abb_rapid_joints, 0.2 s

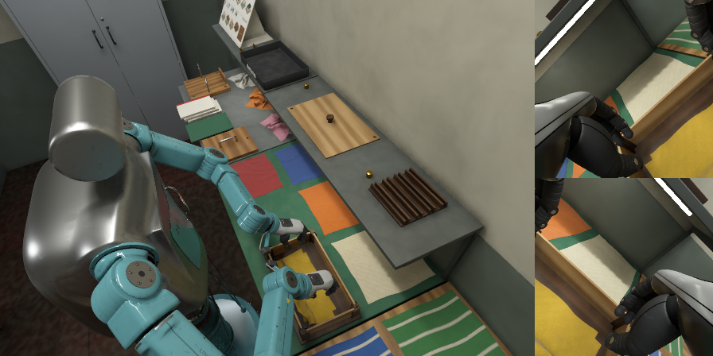R joints 43 57 -74 119 15 -64 74, 424 -237 150, 4 0 -100, 100 0 4, 24, tips 15 27 125, 21 67 125, 4 66 126. L joints 49 4 -83 92 7 -88 82, 426 -56 150, 4 0 -100, -100 1 -4, 24, tips 15 -27 125, 21 -66 125, 4 -67 125. Torso joints 428. Base. Camera 248 -571 1064, 16 66 -73, 93 -36 -12
T_ROB_R: MoveAbsJ [42.9,57.1,-74.4,119.0,15.4,-64.0,74.4], vmax, fine, tool0;
T_ROB_R: g_MoveTo 24.5;
T_ROB_R: Set_thumb [14.8,27.0,124.6];
T_ROB_R: Set_index [21.4,66.5,125.1];
T_ROB_R: Set_middle [3.8,66.5,125.8];
T_ROB_L: MoveAbsJ [49.3,4.2,-82.6,91.9,7.4,-88.5,82.1], vmax, fine, tool0;
T_ROB_L: g_MoveTo 24.3;
T_ROB_L: Set_thumb [15.2,-27.1,124.7];
T_ROB_L: Set_index [21.4,-66.3,125.2];
T_ROB_L: Set_middle [3.7,-66.7,125.2];
Set_torso [427.7];
Set_base [0.0,0.0,0.0];

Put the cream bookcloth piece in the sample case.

T_ROB_R: MoveAbsJ [40.9,53.2,-73.2,110.4,4.1,-56.9,77.6], vmax, fine, tool0;
T_ROB_R: g_MoveTo 50.5;
T_ROB_R: Set_thumb [14.8,11.0,124.6];
T_ROB_R: Set_index [21.4,82.5,126.1];
T_ROB_R: Set_middle [3.8,80.5,125.8];
T_ROB_L: MoveAbsJ [50.5,2.6,-85.4,82.7,-0.5,-79.8,85.4], vmax, fine, tool0;
T_ROB_L: g_MoveTo 50.8;
T_ROB_L: Set_thumb [15.2,-11.1,124.7];
T_ROB_L: Set_index [21.4,-82.3,125.2];
T_ROB_L: Set_middle [3.7,-81.7,125.2];
Set_base [0.1,0.1,0.0];
